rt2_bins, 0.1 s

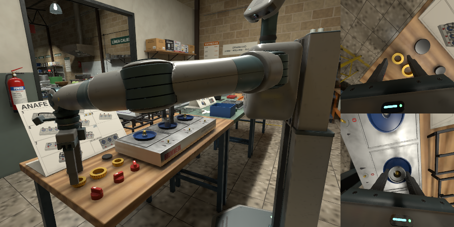R 519 8 111, 0 0 -100, 84 -54 0, 58. L 663 507 43, 0 0 -100, 59 -81 0, 70. Base. Camera 166 920 375, 34 -91 -23, -94 -34 -3

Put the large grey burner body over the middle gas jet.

0 128 128 128 128 128 128 99 128 128 128 128 128 128 116 128 128 128
